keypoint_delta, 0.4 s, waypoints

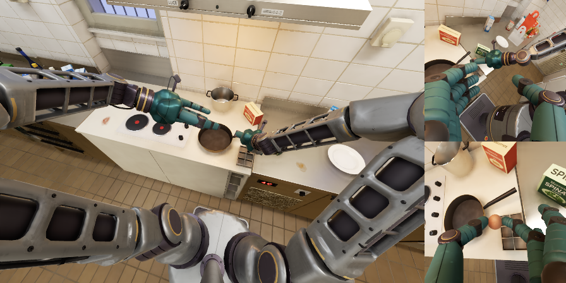R 219 808 561, -4 79 61, 89 31 -33, 34, tips 0 -33 231, 37 125 232, 0 29 234, -37 125 232. L -22 496 437, 83 54 9, 41 -49 -77, 92, tips 0 62 232, 37 -59 235, 0 -59 235, -37 -59 235. Camera 1879, 0 83 56, 100 0 0

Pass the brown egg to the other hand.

R533437492444481486400498488t500506498i500499499m500490497r500500500 L500500500502499496497503503t500499500i500500500m500500500r500500500
